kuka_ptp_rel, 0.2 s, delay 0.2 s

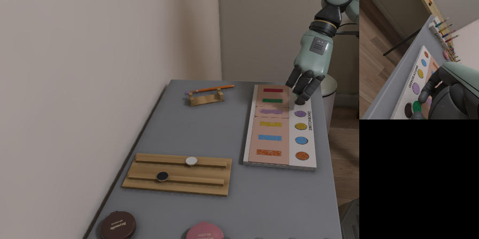R joints 23 -10 119 41 -97 -100, 437 -8 32, 34 -5 -94, 17 98 1, 9, tips 22 36 129, 24 74 131, 8 53 77, -13 50 69. Torso joints 672. Base. Camera 546 811 548, 21 -79 -58, -98 -19 -11

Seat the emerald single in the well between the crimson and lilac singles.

PTP_REL {A1 0.14, A2 -0.19, A3 -1.79, A4 -0.11, A5 1.42, A6 -1.41}
GRIP(0.0)
